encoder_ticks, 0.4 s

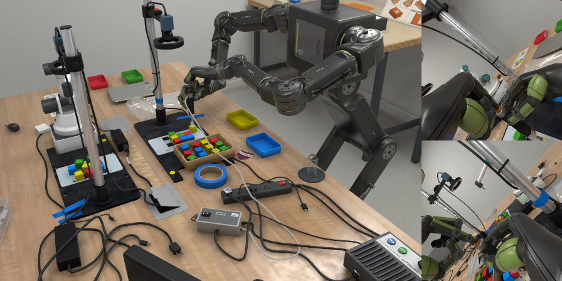R joints 66 66 -113 108 101 48 58, 496 -206 143, 45 89 1, 89 -45 4, 18, tips 15 28 125, 21 61 126, 4 60 126, -13 59 122, -28 57 109. L joints 72 6 -88 99 9 -56 61, 495 -195 182, 50 -26 -83, -54 66 -53, 0, tips 21 -44 80, 17 -47 124, 6 -44 74, -10 -40 66, -22 -39 60. Torso joints 429. Base. Camera 1064 1195 846, -36 -78 -51, -89 44 -5
2794,2803,761,3281,3194,2592,2713,18,15,28,125,21,61,126,4,60,126,-13,59,122,-28,57,109,2871,2111,1048,3171,2152,1405,2739,0,21,-44,80,17,-47,124,6,-44,74,-10,-40,66,-22,-39,60,429,0,0,2048

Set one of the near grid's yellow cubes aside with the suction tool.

2815,2807,744,3289,3201,2592,2712,3,14,42,121,21,54,124,4,56,124,-12,56,121,-28,58,109,2878,2111,1042,3170,2154,1406,2745,0,22,-44,81,17,-49,125,6,-44,74,-10,-40,66,-22,-38,60,428,0,0,2048
